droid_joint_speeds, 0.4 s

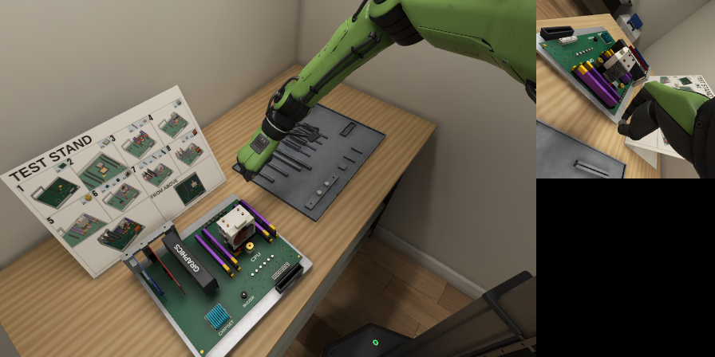R joints -52 69 69 22 41, 219 -607 105, 8 -27 -96, 92 38 -3, 1, tips 15 36 124, 16 59 125, 7 45 64, -10 42 56. Torso joints 902. Base. Camera 390 -117 730, -25 -57 -78, -91 41 0

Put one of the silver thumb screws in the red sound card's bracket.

[0.34, 0.10, 0.09, -0.40, -0.14, 1.00, 0.000, 0.000, 0.000, 0.000, 0.000, 0.000, 0.000, 0.000, 0.000, 0.000, 0.000, 0.000, -0.002, 0.000, 0.000, 0.000]
